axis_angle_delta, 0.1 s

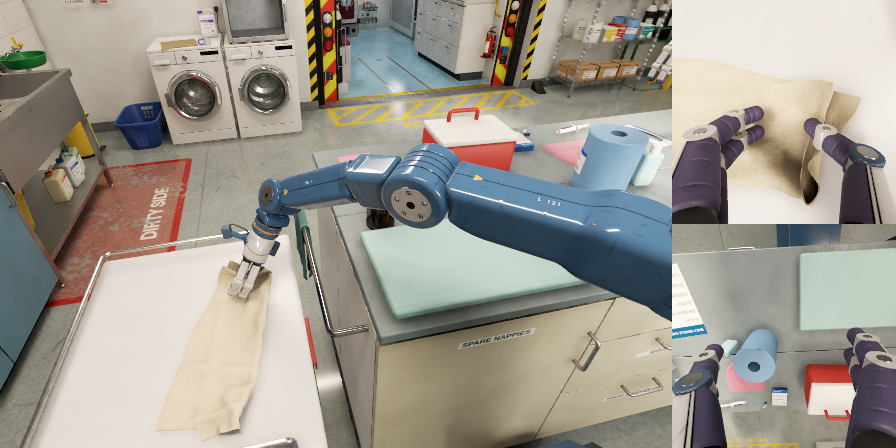R 547 -225 423, 0 0 -100, 0 100 0, 126, tips 0 -75 146, 12 74 147, -12 74 147. L 521 778 57, -4 50 -86, 98 -14 -13, 42, tips 0 30 146, 12 -29 147, -12 -29 147. Camera -136 678 676, 79 -15 -59, -21 -98 -3

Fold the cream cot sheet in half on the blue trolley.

right position: 0.0 0.0 0.0; rotation: 0.02 -1.00 0.01 0.1
left position: 0.1 0.0 0.0; rotation: -0.31 -0.50 -0.81 1.1; gripper: 4.5; thumb: 0.0 0.6 0.0; index: 0.0 -0.5 0.0; middle: 0.0 -0.6 0.0
